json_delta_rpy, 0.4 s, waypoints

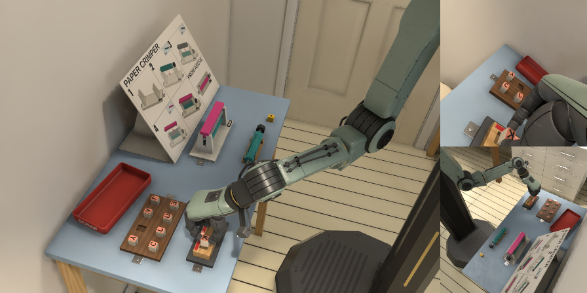R 380 472 66, 0 0 -100, 98 19 0, 6, tips 19 38 148, 21 71 150, 8 54 76, -14 52 67. Camera 49 1020 992, 34 -63 -69, -87 -50 3

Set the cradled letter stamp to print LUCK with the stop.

{"arm": {"position": {"x": 2.3, "y": 1.6, "z": -4.4}, "rotation": {"roll": 0.0, "pitch": 0.0, "yaw": -1.4}, "grip": 0.00, "thumb": {"thumb_x": 1.4, "thumb_y": 13.6, "thumb_z": -4.4}, "index": {"index_x": 2.2, "index_y": -13.3, "index_z": -4.4}, "middle": {"middle_x": 0.0, "middle_y": 0.0, "middle_z": -0.2}, "ring": {"ring_x": 0.0, "ring_y": 0.0, "ring_z": -0.1}}}
